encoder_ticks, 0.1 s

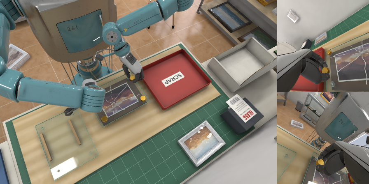R joints 104 21 -107 80 133 -90 -112, 428 -100 92, 0 -1 -100, -97 26 0, 16, tips 16 30 124, 24 61 125, 6 63 125. L joints 112 20 -111 125 64 -95 134, 427 92 92, 0 0 -100, -88 -47 0, 17, tips 15 -30 124, 24 -61 125, 6 -63 125. Torso joints 288. Base. Camera 770 -130 768, -35 28 -89, 51 86 6
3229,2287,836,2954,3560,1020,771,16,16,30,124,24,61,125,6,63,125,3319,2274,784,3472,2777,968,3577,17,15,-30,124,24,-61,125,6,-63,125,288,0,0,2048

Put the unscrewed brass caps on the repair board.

3231,2344,830,2936,3594,1145,941,1,17,47,119,23,53,123,7,54,122,3332,2329,761,3448,2706,1087,3394,2,16,-42,121,23,-54,123,6,-57,124,288,0,0,2048
